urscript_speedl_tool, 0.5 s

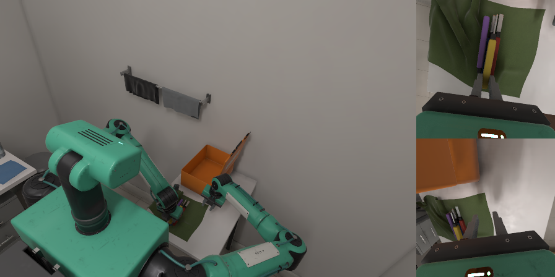R 100 1001 751, -21 97 12, 88 24 -40, 33. L -67 1024 682, 9 98 18, 90 0 -43, 15. Base. Camera 1063, 6 61 79, 99 -10 0

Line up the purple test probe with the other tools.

speedl(in_tool([0.000, 0.000, 0.000, 0.00, 0.00, 0.00]), a=5) # right
rq_move(178) # right
speedl(in_tool([-0.001, 0.000, 0.002, 0.00, 0.00, 0.01]), a=5) # left
rq_move(234) # left
set_base([0.000, 0.000, 0.000])
